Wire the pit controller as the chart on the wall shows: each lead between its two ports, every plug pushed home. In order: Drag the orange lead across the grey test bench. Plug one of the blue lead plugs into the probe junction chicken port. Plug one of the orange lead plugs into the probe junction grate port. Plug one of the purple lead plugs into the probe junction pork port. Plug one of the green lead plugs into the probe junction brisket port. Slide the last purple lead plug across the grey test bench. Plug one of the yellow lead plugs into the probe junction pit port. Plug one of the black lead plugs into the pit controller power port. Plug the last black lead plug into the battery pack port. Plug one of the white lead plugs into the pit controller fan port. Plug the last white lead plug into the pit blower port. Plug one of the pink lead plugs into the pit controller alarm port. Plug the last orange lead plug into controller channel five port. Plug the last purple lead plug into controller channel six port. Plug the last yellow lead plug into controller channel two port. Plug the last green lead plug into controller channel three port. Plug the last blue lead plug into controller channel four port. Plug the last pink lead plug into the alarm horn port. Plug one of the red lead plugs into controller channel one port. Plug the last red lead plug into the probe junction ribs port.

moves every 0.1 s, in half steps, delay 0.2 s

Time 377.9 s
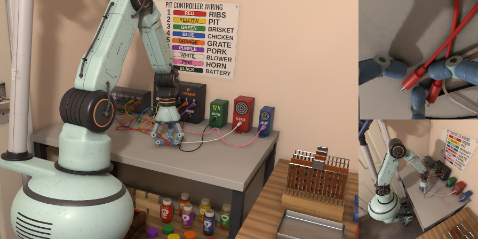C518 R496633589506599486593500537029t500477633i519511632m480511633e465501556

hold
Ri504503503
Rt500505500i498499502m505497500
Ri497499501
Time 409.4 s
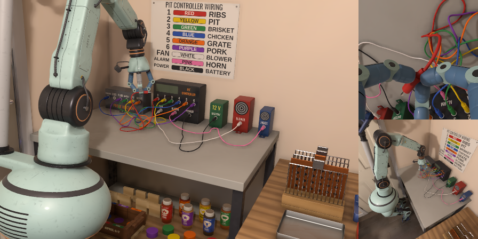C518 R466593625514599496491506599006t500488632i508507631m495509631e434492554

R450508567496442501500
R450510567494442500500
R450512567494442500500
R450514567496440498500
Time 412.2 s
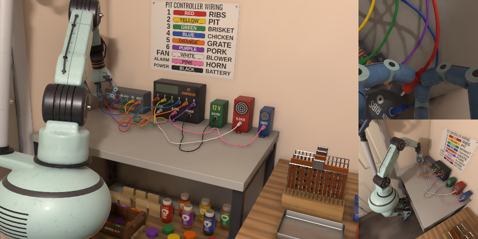C518 R420614672515599507401515498006t500487632i508507631m495509631e421515590

R499568469499500514500
R500558484498500507500
R499544493t500509495i492493493m507490492
R500528497t500507496i494494495m505491494
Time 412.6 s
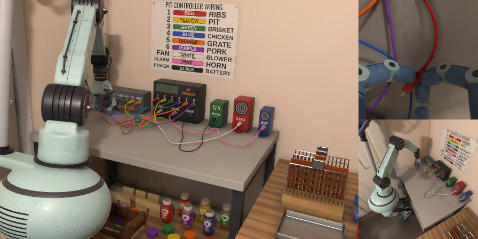C518 R420626661501600506400501497006t500488632i508507631m495509631e425512587

R502516499t500508496
hold
hold
Rm506493494
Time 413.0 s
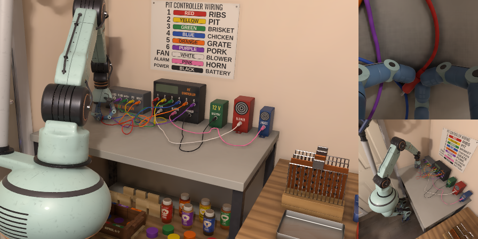C518 R419633660500600505400500497006t500488632i508507631m495509631e425515590

Rt500504497i498496497m502495496
Rt500497499i505500500m494500499
Rt500492501i510503502m489503501
Rt500492501i511504502m488504501
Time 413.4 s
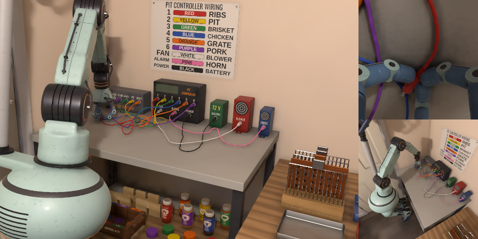C518 R419633660500600505400500497007t500487632i508507631m494509631e425515590

Rt500493501i509504502m489502502
Rt500497500i504502501m495500501
hold
Rt500501500
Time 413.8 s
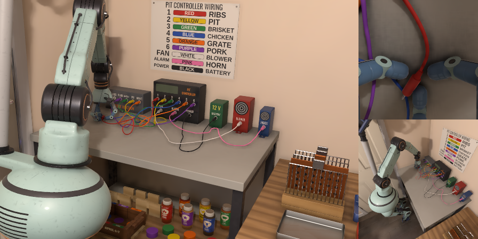C518 R419633660500600505400500497027t500478633i518511632m482512632e425515590

hold
hold
hold
R500498500
R500496500i500499500
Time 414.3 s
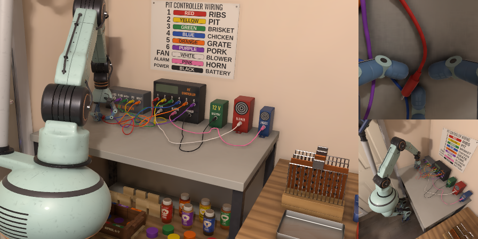C518 R419633660500600505400500497027t500479633i519511633m481511633e425515590

R500492500
R500488500
R500484500
R500478500
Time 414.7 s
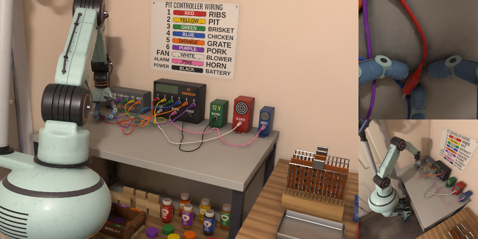C518 R419632660500600505400500497027t500479633i519510633m481511633e425515590

R500476500
R500484500
hold
hold
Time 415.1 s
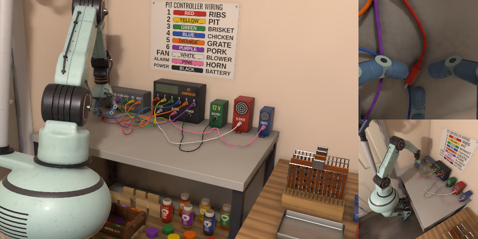C518 R420628660500600506400500497027t500479633i519510633m481511633e425513588

hold
R497502503506498500500
R495504507513494502500
R495510504517492501500
R498514501518494500500
